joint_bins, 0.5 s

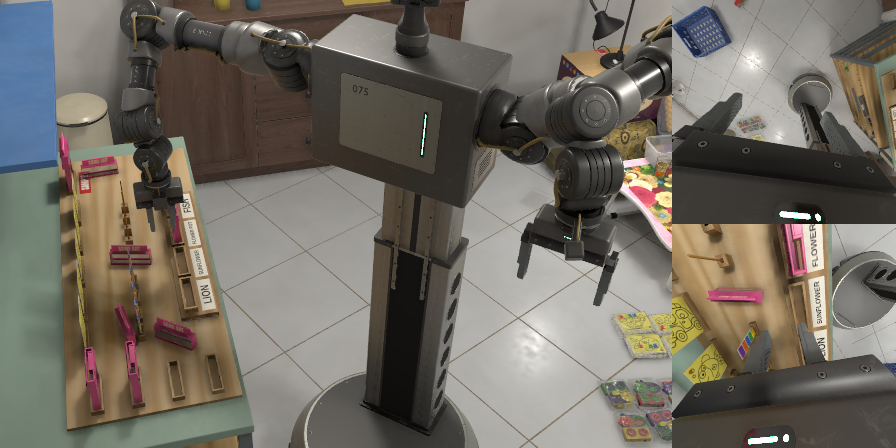R joints 59 93 -106 119 -47 -19 63, 217 -545 156, 0 -1 -100, -71 71 0, 38. L joints -14 138 21 114 -68 42 138, 409 432 572, 0 0 -100, 0 -100 0, 110. Torso joints 924. Base. Camera 1414 578 1439, -69 -37 -62, -49 87 2

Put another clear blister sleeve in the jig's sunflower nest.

152 71 141 109 85 131 178 88 128 128 128 128 128 128 128 255 129 128 128 128
